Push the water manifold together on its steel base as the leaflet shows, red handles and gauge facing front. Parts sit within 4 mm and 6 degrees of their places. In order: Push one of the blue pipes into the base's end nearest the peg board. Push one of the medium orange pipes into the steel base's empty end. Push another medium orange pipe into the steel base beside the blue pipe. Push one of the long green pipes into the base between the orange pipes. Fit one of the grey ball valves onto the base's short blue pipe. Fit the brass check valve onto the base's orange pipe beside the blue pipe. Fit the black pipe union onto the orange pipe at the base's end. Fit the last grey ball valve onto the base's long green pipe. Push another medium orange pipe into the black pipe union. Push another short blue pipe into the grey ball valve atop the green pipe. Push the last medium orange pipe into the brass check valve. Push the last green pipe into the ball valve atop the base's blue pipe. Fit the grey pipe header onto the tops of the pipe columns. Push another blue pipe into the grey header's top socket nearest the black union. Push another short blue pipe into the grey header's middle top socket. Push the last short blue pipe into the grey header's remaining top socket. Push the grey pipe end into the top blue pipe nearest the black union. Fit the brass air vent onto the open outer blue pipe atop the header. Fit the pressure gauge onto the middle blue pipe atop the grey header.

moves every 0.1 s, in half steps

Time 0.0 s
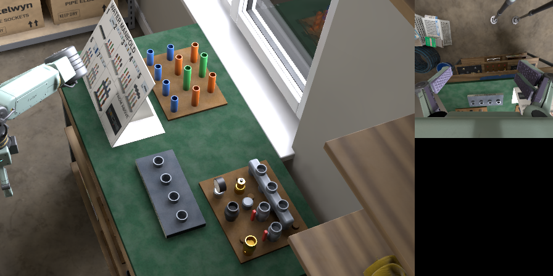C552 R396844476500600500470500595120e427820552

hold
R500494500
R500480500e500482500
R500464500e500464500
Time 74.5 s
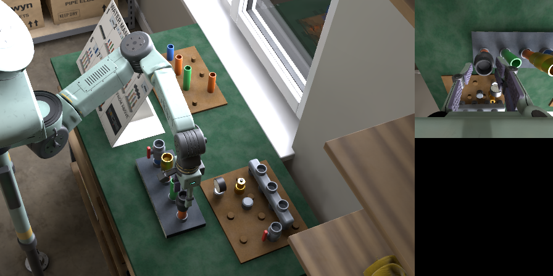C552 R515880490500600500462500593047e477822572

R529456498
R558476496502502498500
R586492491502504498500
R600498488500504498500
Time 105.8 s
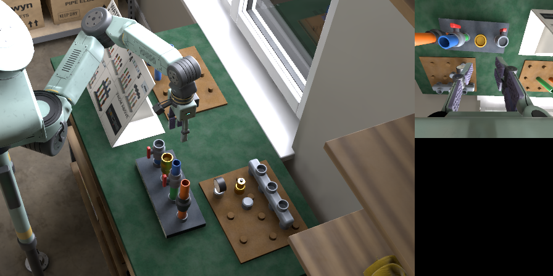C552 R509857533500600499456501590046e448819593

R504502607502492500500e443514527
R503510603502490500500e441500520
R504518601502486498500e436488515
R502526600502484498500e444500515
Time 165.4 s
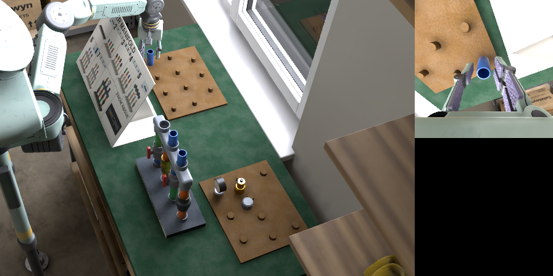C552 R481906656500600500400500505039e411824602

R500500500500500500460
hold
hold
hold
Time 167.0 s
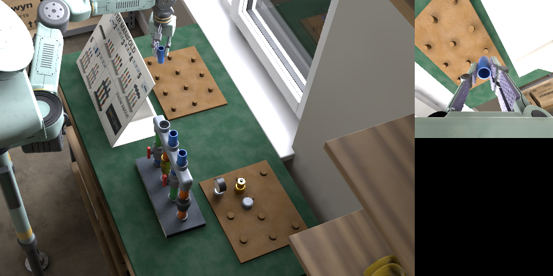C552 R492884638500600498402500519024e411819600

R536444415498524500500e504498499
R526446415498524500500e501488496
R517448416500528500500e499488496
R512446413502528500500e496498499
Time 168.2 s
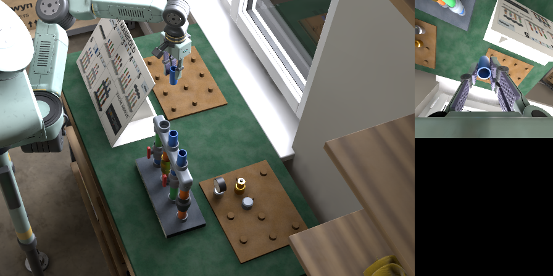C552 R503849580500600501433500574024e416808595

R495462403500532500500e533506501
R490466402500526500500e528492493
R488466400498522502500e526478485
R488466401498518502500
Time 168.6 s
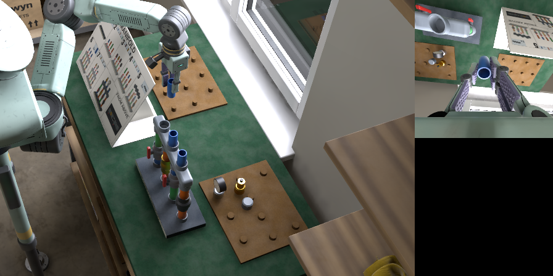C552 R501841559501600501449499586024e422806594

R488468401498516502500
R487470405498514502500e549496490
R488474412498512502500e551500490
R492484431498510500500
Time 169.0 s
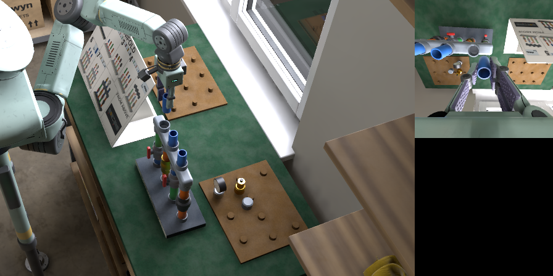C552 R498834538500600500459500591024e431803591

R493492454500506500500
R497496477
hold
hold
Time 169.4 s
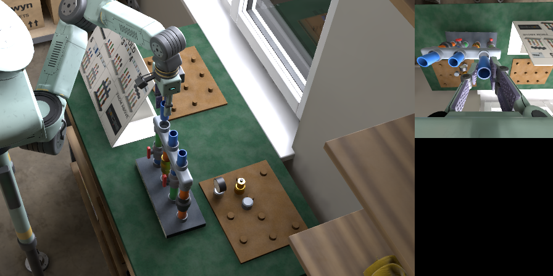C552 R498833532500600501462499592024e434801589

hold
R500520500
R500540500500502500500
R500540500
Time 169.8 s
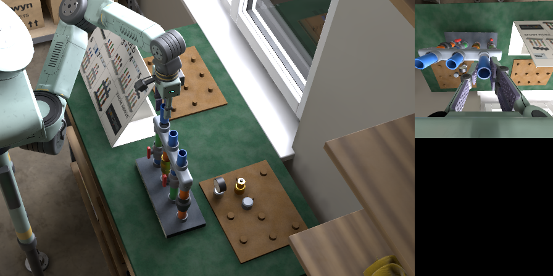C552 R498837532500600500462500593024e434803590

R500532500
R500526500
R500524500
R500524500
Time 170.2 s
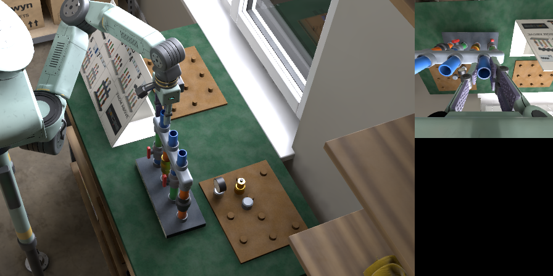C552 R498843532500600500463500593024e434806592

R500522500
R500512500
hold
hold
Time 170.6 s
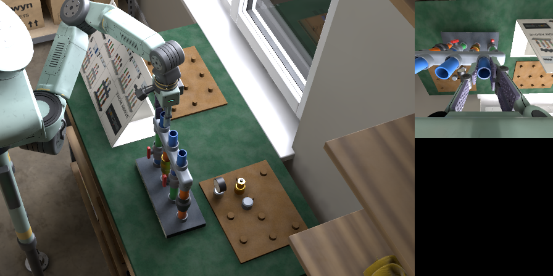C552 R497845532500600500462500593024e434807592

R502504500500500502514
R502502500
R500500500500500500500
hold
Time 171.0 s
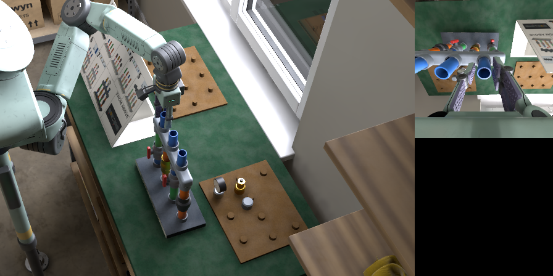C552 R498845532500600500462500593038e434807592

hold
hold
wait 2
R500474500e495484493
R502450500500500500517
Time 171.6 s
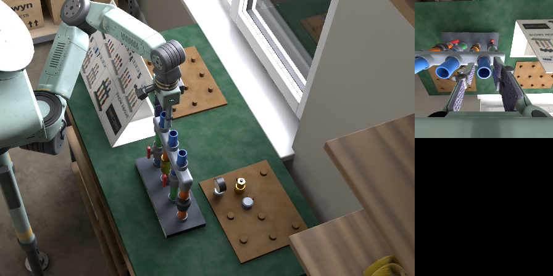C552 R498843532500600500462500593038e434806591

R513460505500496500500
R527492510500494500500
R548528516500490500500
R561552521500488500500
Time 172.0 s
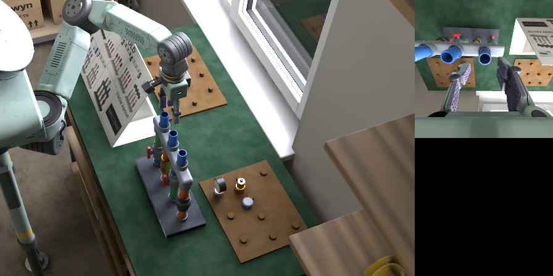C552 R504841534500600500458500591055e437804590

R570566518500484498500e552546507
R575572513500482498500e558554506
R576572506500480498500
R577570493500478498500
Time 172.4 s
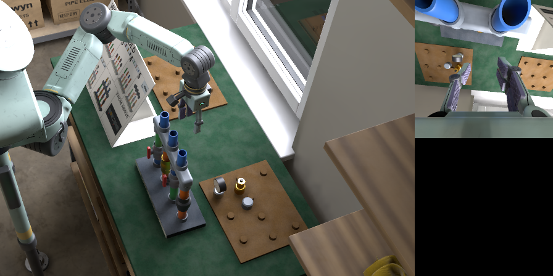C552 R519856537499600500447500585055e448813590

R577566475500474498500
R574560460500472498500
R572556447500468498500
R569554441500462498500
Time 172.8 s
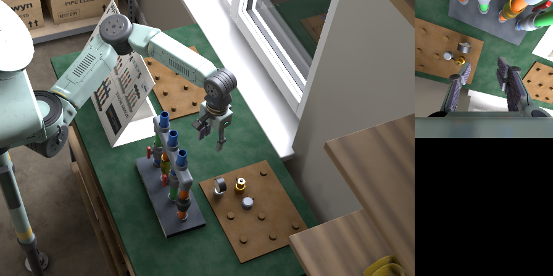C552 R535869529499600500430500571055e463817583

R562550447500456498500
R556550454500450498500
R551550459500448498500
R548550463500450498500
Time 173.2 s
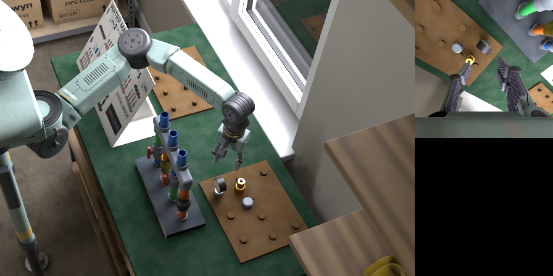C552 R548880519499600500410499543055e476820573

R553556460498460498500
R560564455498470498500
R560568457500478498500
R556564458500482498500
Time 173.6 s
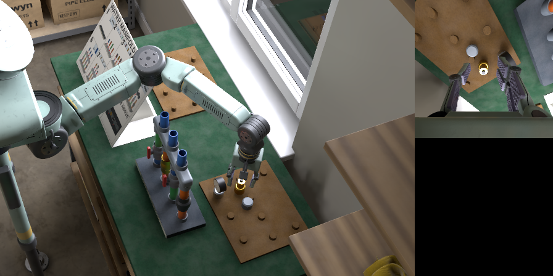C552 R560893510499600500402499520055e487828562

R541552470500488498500
R526538481500494498500
R512520492
hold
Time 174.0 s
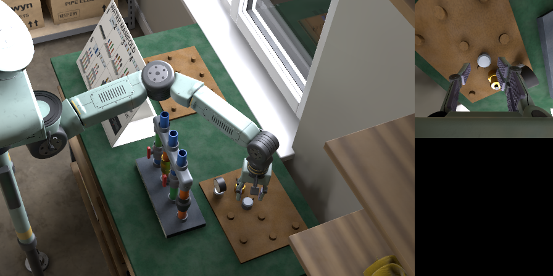C552 R566901505499600500401499514055e492833556

hold
hold
R500518500
R500536500
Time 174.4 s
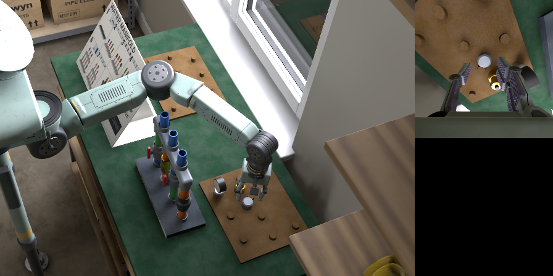C552 R566903506500600500401500514055e492834556

R498546500
R498544500
R500538502
R500530500
